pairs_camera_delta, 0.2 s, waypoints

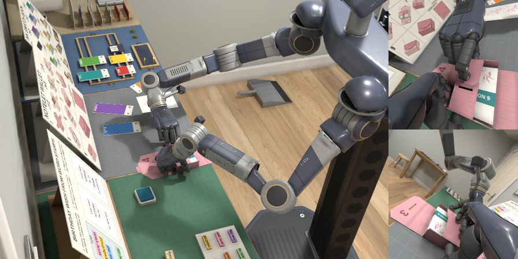R -68 57 1786, 14 95 28, 38 21 -90, 34, tips 15 13 109, 15 81 110, 6 43 75, -10 40 66, -21 39 60. L -64 132 1742, 17 67 73, 92 16 -36, 32, tips 15 -15 108, 16 -80 109, 6 -43 75, -10 -40 66, -21 -39 60. Base. Camera 2055, 5 -75 -66

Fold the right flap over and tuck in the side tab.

R: position x=+0 y=+3 z=+0 rotation rx=+2.9 ry=-0.8 rz=+1.1 grip=-1 thumb thumb_x=+0 thumb_y=+1 thumb_z=+1 index index_x=+0 index_y=-1 index_z=+0 middle middle_x=+0 middle_y=+0 middle_z=+0 ring ring_x=+0 ring_y=+0 ring_z=+0 little little_x=+0 little_y=+0 little_z=+0 | L: position x=+1 y=+5 z=+4 rotation rx=-0.4 ry=+0.6 rz=-0.6 grip=+2 thumb thumb_x=+1 thumb_y=+0 thumb_z=+0 index index_x=-1 index_y=-4 index_z=+3 middle middle_x=+0 middle_y=+0 middle_z=+0 ring ring_x=+0 ring_y=+0 ring_z=+0 little little_x=+0 little_y=-1 little_z=-1 | base forward=+0 left=+0 turn_left=+0.0
